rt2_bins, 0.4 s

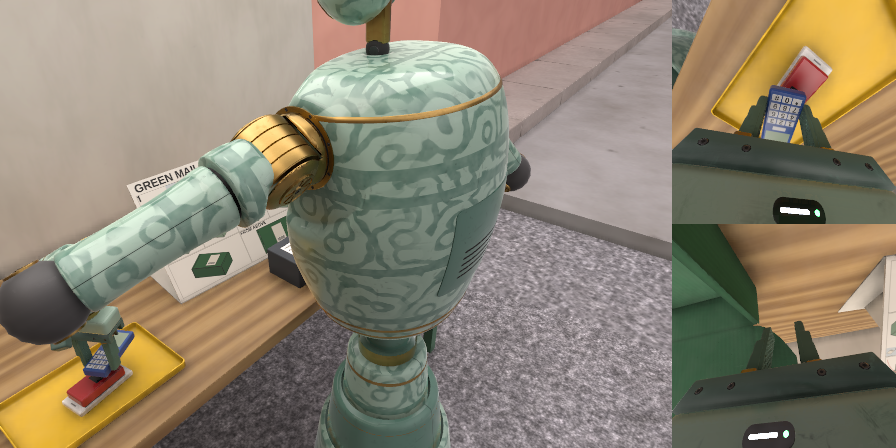R 365 -397 118, 66 1 -75, -2 100 -1, 30. L 353 439 75, 0 0 -100, 86 50 0, 45. Base. Camera -405 655 764, 54 -66 -53, -78 -63 -2

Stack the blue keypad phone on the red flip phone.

0 128 128 128 128 128 128 186 131 156 122 129 129 62 177 128 128 128
